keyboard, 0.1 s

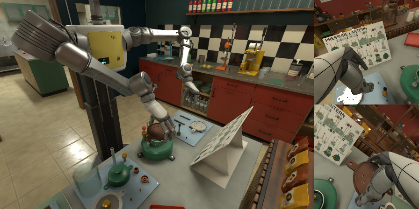R 11 432 541, -5 100 4, 74 6 -67, 104, tips 10 -2 135, 32 116 130, 3 121 128, -25 116 126. L 199 463 838, -28 92 -26, -74 -3 68, 26, tips 14 -22 134, 16 -80 135, 6 -47 80, -11 -44 71. Base. Camera 700, 0 48 88, 100 0 0

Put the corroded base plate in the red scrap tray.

R> d1 f6 s22 x14 L> d17 f10 w10 i3 l2
